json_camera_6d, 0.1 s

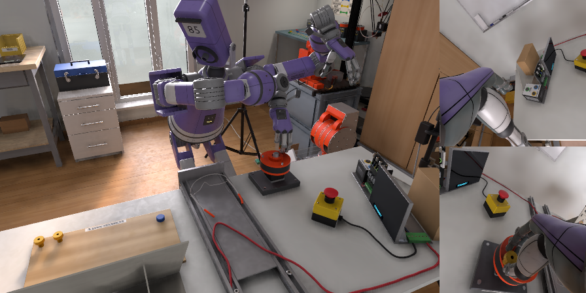R 226 1 1105, 1 87 50, 6 50 -87, 21, tips 14 27 125, 25 63 125, 6 64 125, -10 43 55. L 431 -251 1130, 1 87 50, -69 -36 63, 96, tips 15 12 123, 21 -106 124, 4 -106 125, -13 -107 122. Base. Camera 688, -1 -87 -50
{"right": {"position": [0.226, 0.001, 1.105], "rotation": [0.998, -0.044, 0.048, 0.064, 0.495, -0.866], "gripper": 0.021, "thumb": [0.014, 0.027, 0.125], "index": [0.025, 0.063, 0.125], "middle": [0.006, 0.064, 0.125], "ring": [-0.010, 0.043, 0.055]}, "left": {"position": [0.431, -0.251, 1.130], "rotation": [-0.720, 0.353, -0.598, -0.694, -0.357, 0.625], "gripper": 0.096, "thumb": [0.015, 0.012, 0.123], "index": [0.021, -0.106, 0.124], "middle": [0.004, -0.106, 0.125], "ring": [-0.013, -0.107, 0.122]}, "base": [0.000, 0.000, 0.000]}

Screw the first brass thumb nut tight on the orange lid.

{"right": {"position": [0.225, 0.002, 1.105], "rotation": [0.837, -0.280, 0.470, 0.547, 0.417, -0.726], "gripper": 0.024, "thumb": [0.014, 0.026, 0.125], "index": [0.025, 0.066, 0.125], "middle": [0.006, 0.067, 0.125], "ring": [-0.010, 0.043, 0.055]}, "left": {"position": [0.430, -0.251, 1.130], "rotation": [-0.720, 0.353, -0.597, -0.694, -0.357, 0.625], "gripper": 0.096, "thumb": [0.015, 0.012, 0.123], "index": [0.021, -0.106, 0.124], "middle": [0.004, -0.106, 0.125], "ring": [-0.013, -0.107, 0.122]}, "base": [0.000, 0.000, 0.000]}
